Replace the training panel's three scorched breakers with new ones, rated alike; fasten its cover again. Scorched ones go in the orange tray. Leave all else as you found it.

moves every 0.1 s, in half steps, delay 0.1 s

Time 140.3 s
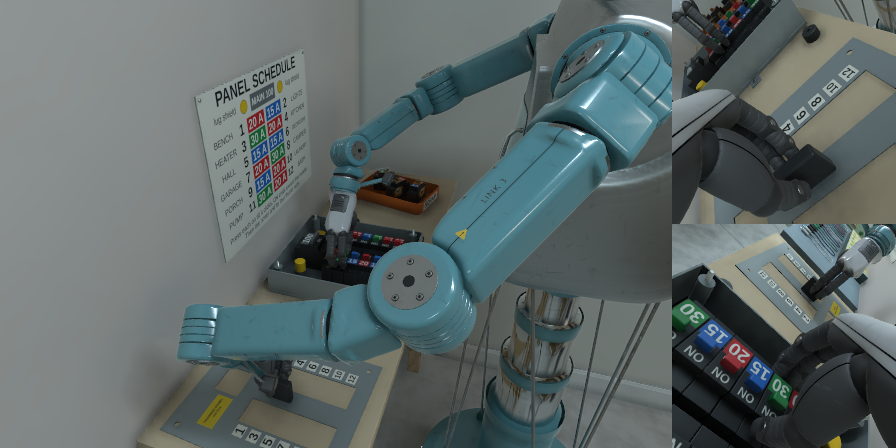C530 R501639454501600500466501406041t515518624i524573625m506574626e560569520 L473649380500600500462500408012t515468625i524441626m506441626e523575342

Rt500498500i500502500m500502500 Lt500496499i499503499m500502499
R500496500t500495500i500505500m500505500 Lt501489496i499505497m500503497
R500482500t500495500i499508500m500507500 Lt502482494i498506496m500505496
R503464501500498500500t500497500i500505500m500505500 Lt502482494i498507497m500506497
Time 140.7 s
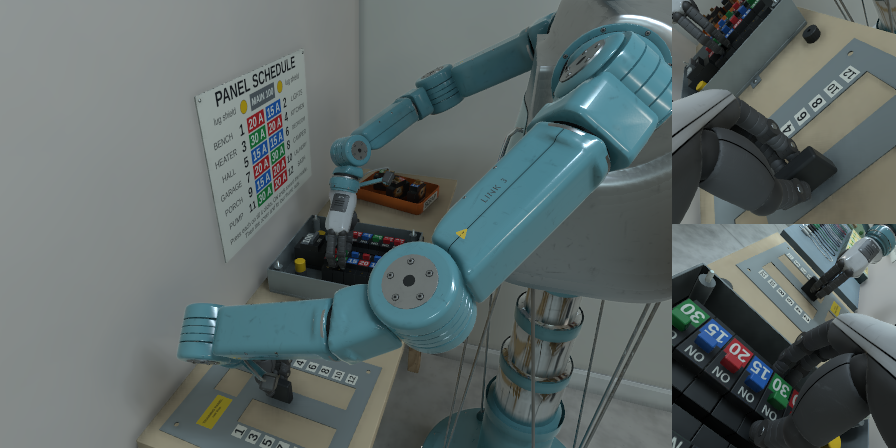C530 R502638455501600501466501406048t515514624i524577625m506578626e560568521 L473649380500600500462500408010t515468624i524443626m506443625e523575342

R512454510500490500500i500501500m500502500 Li498508497
R525454521500482500500 L500496500t501484495m499507497
R538470533500474500500t500501500 L500484500
R547488540500468500500e520490537 L500466500
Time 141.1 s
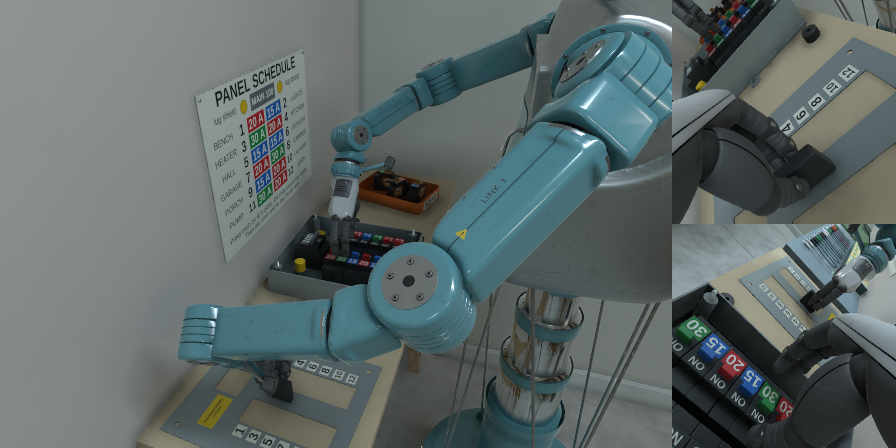C530 R505629458500600501475501403053t515512624i524580625m506581626e562564528 L473649380500600500461500408009t515467624i524443625m506442625e523575342

R552498543500466500500e524494536 L498436501
R552500543499464498500e524496531 L498410501
R550500543499464498500 L498396501
R550500543499464498500 L503396507
